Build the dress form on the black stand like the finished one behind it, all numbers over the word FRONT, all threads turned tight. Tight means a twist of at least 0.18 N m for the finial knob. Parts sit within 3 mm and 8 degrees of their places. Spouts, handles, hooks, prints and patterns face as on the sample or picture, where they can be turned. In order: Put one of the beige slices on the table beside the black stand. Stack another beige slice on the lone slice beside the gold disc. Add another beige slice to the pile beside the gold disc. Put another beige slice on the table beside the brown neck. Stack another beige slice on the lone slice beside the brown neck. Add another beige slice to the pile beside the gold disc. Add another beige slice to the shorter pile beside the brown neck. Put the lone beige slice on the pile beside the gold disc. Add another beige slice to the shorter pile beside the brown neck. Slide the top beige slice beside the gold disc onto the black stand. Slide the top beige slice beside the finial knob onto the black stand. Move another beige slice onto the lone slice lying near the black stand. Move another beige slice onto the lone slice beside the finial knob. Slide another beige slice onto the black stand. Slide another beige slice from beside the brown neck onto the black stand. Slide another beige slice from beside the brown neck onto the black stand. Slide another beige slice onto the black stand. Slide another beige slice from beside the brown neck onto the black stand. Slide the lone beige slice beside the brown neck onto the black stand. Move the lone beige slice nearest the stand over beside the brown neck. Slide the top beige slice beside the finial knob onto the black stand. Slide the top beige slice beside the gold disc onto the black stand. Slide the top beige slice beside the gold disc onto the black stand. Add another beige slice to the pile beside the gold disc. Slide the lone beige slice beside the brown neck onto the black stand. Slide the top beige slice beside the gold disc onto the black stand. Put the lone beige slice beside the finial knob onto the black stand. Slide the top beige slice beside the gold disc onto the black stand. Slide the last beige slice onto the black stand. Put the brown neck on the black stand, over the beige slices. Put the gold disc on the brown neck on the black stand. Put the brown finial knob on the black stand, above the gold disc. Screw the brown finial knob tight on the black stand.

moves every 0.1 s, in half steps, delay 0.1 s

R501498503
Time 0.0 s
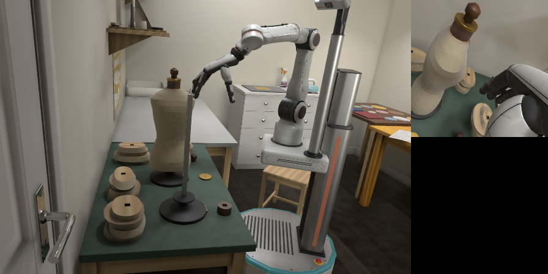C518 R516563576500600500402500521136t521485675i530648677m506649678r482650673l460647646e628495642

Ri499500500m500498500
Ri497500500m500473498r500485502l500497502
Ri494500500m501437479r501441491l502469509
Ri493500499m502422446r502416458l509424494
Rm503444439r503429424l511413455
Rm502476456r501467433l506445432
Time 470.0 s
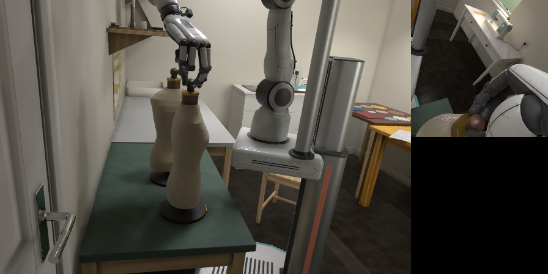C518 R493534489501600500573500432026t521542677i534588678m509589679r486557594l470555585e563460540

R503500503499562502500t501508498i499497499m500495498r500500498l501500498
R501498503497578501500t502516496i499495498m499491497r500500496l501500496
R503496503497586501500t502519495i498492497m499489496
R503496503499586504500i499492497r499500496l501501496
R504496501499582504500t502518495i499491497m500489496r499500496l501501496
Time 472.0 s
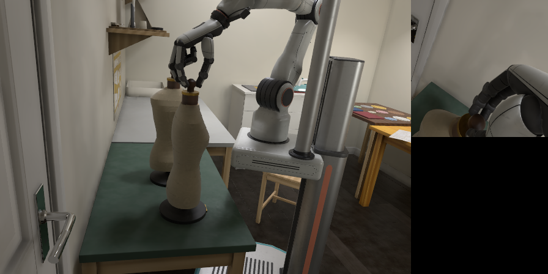C518 R493535488501600499401500483022t521544676i534586678m509589678r486560580l469559573e602469569

R500498500503588499500
R500498500503602499500
R500496500503608499500
R500496500503612497500
R500498500501612496500
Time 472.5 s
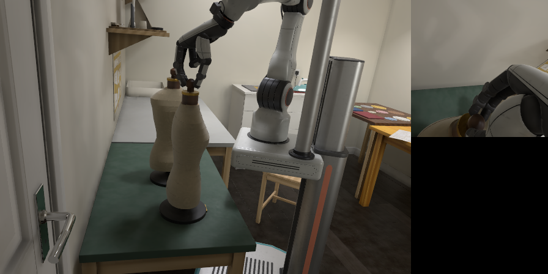C518 R493535488499600499416500554022t522544676i535586678m509588678r486560580l469559573e583461556

R499498502501612496500
R499498502501612496500
R499498502501608496500
R499498502501590498500
R500498500501564498500
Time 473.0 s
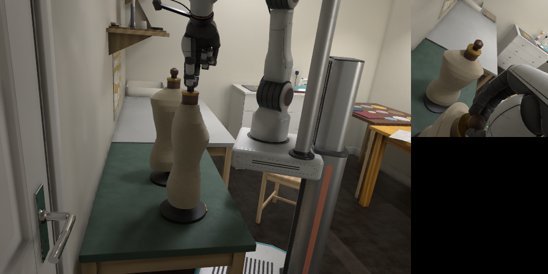C518 R493535488499600500514500599022t522544676i535586678m509588678r486560580l469559573e563461532

R500496500499536497500
hold
R502498501
R502498501500500500500
Rt501514496i498493498m500491496r500501499
R500496500500496500500t500505499i499497499m500496499
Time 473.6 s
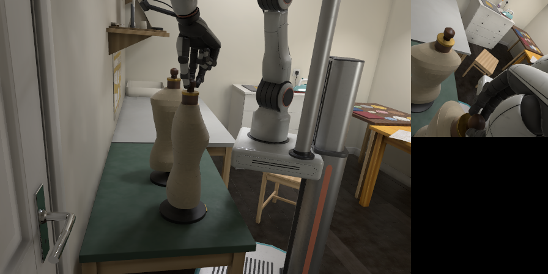C518 R493535488500600500544500590022t522544676i535586678m509588678r486560580l469559573e557463528

R500494500500488500500t500499500i500501500m500501500r500499500
R500494500500466500500i500501500m500501500r500499500
R502496501499442502500t500498500i500501500m500501500
R504498501499418502500t500497500i500502500m500501500
R504498501499402502500t500495500i500506500m500505499r500500501l500499501
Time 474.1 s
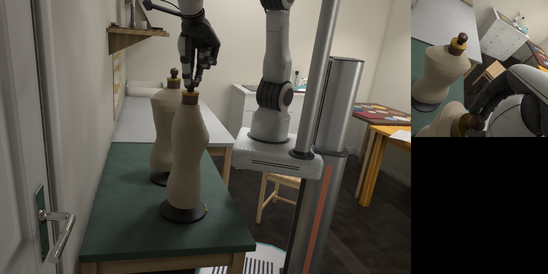C518 R492534488500600500521500598026t522543676i535589678m509591679r486559580l469559573e561462530

R504498501499396502500t500495500i500507500m500507499r500500505l501498505
R504496501499396502500m500505499r500499505l500498504
R504496501499394502500t499498500i499502500m500501500r500498510l501498508
R504498501497392501500l500500505
R503498503497394501500r500499506l501500504
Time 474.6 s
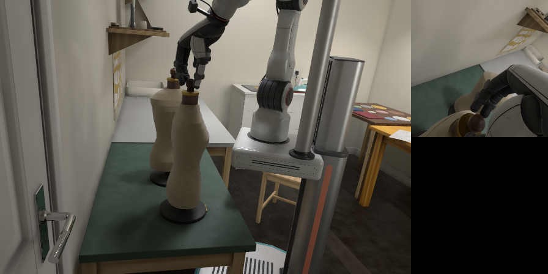C518 R493535488501600501432500573038t522537676i534596678m509597678r486558586l469557578e579460551

R503498503497398501500r500500503l501500502
R505498504497408503500r500500503l501500502
R502498505497422503500r500500502l500499502
R502496505497434503500l500499502
R501496504497442503500
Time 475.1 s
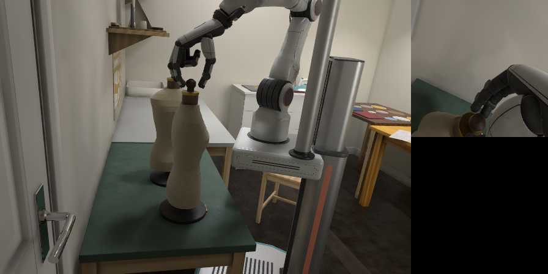C518 R494535488502600501400502493038t521537676i534596678m509596678r486557594l470556583e598467568

R501498504497450503500
R499500504497454501500
R499498504498456499500
R499498504498458499500
R501498504498458499500
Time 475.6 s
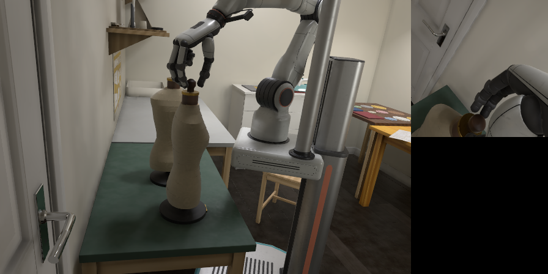C518 R494535488500600501415501447038t521537676i534596678m509596678r486557594l469555584e607469564

R501500504498458499500
R499500504498454499500
R499500504498454499500
R499498504496460499500
R499498502499468497500
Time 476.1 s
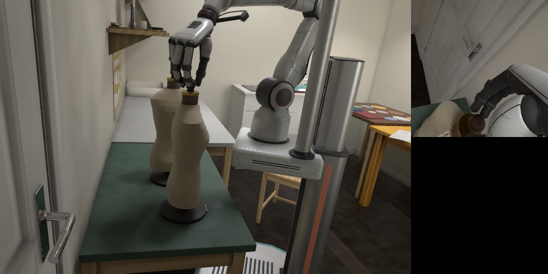C518 R494535488499600501444500417038t521537676i534596678m509596678r486557594l469555584e605466555

R499500502499482497500
R499500502
hold
hold
Rt500502500i500497500m500497500
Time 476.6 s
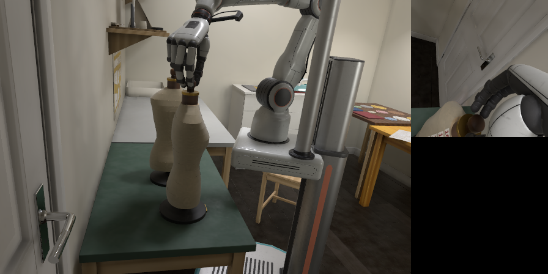C518 R494535488501600500458500409038t521537676i534596678m509596678r486557594l469555584e601465552

Rt500505500i500494500m500494500
hold
Rt500504500i500494500m500494500
R501500503t500504500i500494500m500494500
Ri500494500m500499500
Rt500501500i500498500m500498499
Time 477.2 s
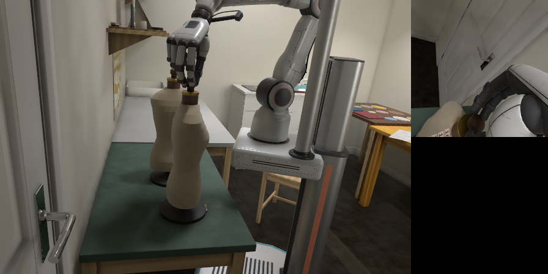C518 R494535488501600499457500409026t521542677i534588678m509590679r486557594l469555584e601465552

Rt501508498i499496498m500494497r500500497l501500498
Rt501515496i498493497m500491496r500500496l501501496
Rt502518495i498491497m499489496r500500496
Rt501514496i499492498m499491497r500500496l501501496
Rt501510497i499494498m500493497r500500496l501501497
R501498504500502500500r500500496l501501497
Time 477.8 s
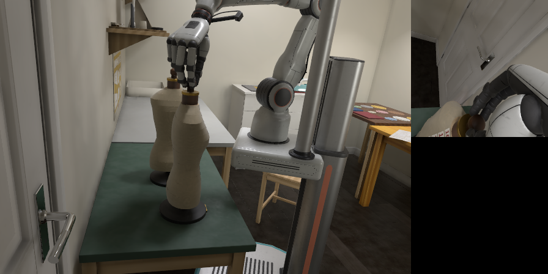C518 R494535488501600499457500409022t521544676i533586678m509589678r486557590l470556581e601465552

Rr500501496l500501497
R501498503500504500500t501512497i499493498m499492497r500501496l500501497
R501498503500514500500t501514496i499492498m499491497r500501496l500501497
R501498503500526500500t502516495i499491497m499490496r499501496l500501497
R501498503500534500500t501514496i498492498m500491497l500501497
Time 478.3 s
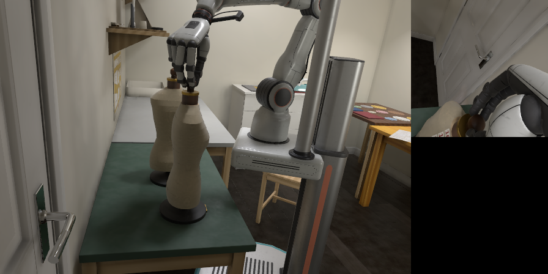C518 R494535488501600499453500412022t521544676i534586678m509589678r486558583l470558575e602465552

R501498503502540501500t502516495i498492497m500490496r499502498
R501498503501542503500
R501498503499540502500r500502499
R501498503500540500500r500502499
R499498502502540501500
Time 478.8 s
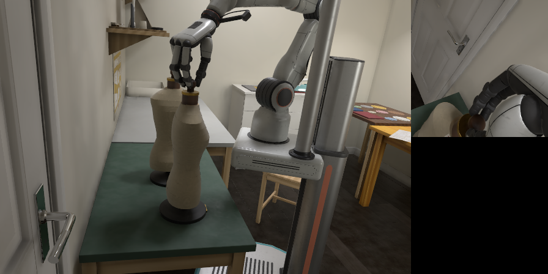C518 R494535488501600499425500434022t522545676i534586678m509589678r486560580l469559572e608468560

R501498503502540501500
R501498503500538500500
R501498503500540500500
R501498503502542501500
R501498503502538501500
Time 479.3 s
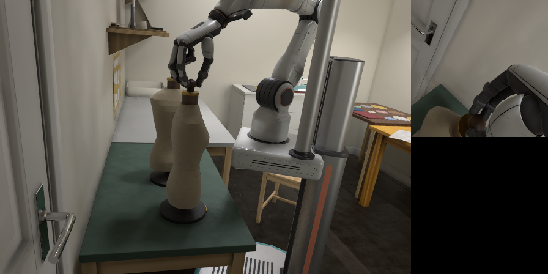C518 R494535488501600499406500466022t522545676i534587678m509589678r486561579l469559572e605469567

R499498502503532499500
R501498503501520498500
R501498503
Rt500513497i499493498m500491497
Rt500515496i499492498
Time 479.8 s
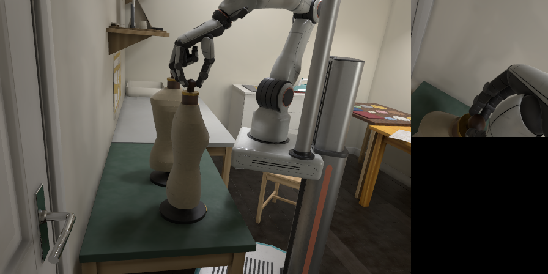C518 R493535488500600499401500489022t522544676i534586678m509589678r486561579l469559572e600468569

R501498503500502500500t501519495i498490497m500489496
R501498503500514500500t502530489i497484495m499483493l500500501
R501496503500526500500t502532488i497484494
R501496503500534500500t502525491i497487495m499485494l500501500
R501496503500536500500t503528490i497485495m499484493
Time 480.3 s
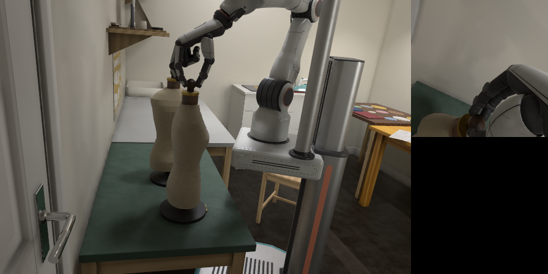C518 R493535488500600499400500502021t521545676i534586678m509589678r486561580l469559573e598467569

R499496502503536499500t503532488i497484494m499482492l501500500
R499496502503536499500t503534487i497482494m499481492
R501496503501534498500
R501496504501534498500t504532488i496485494m499482492
R501498504501534498500t503525492i497488496m500485494l500500499
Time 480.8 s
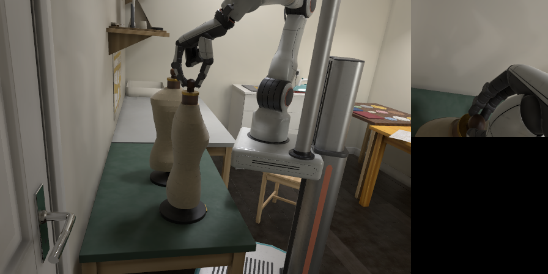C518 R493535488499600500406500535020t521545676i535585678m509589678r486561579l469560572e590464565

R501498503501536498500t504529490i497486495m500484493
R501498503501536498500t504533488i497485494m500482492
R501498503501536498500t505534487i496484494m499481492l501500500
R501498503501536498500
R501498503501534498500
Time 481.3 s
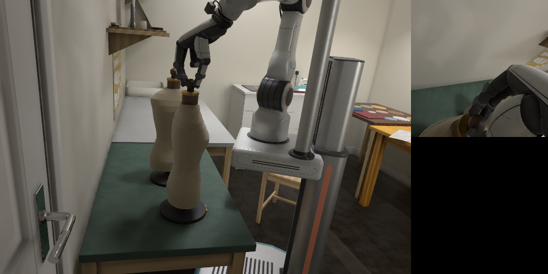C518 R493535488499600500423500564021t520545676i534585677m509589678r486561579l469560572e582461556

R503498503501526498500m499480491
R503498503501518498500
R501498503500500500500
Rt509534487m498480491
hold
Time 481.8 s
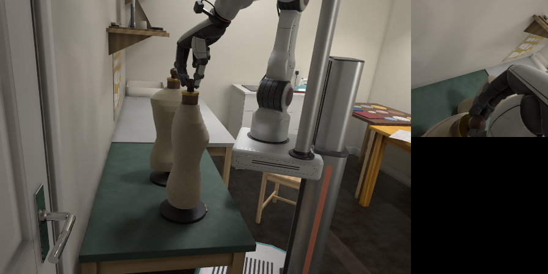C518 R493535488499600500433499574021t518545676i534584677m510589678r486561579l469560572e579460551

hold
hold
R503498503498516499500
R504498506499532497500
R505498504501538498500
R503498503501538498500
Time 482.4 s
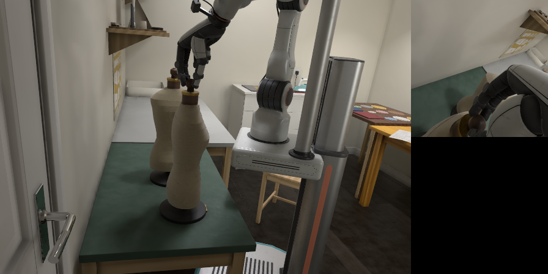C518 R493535488499600499437500578020t519545676i533584677m509589678r486561579l469560572e577460548

R503498503501530498500t510535487
R503498503501520498500
R503498503500494500500
hold
hold
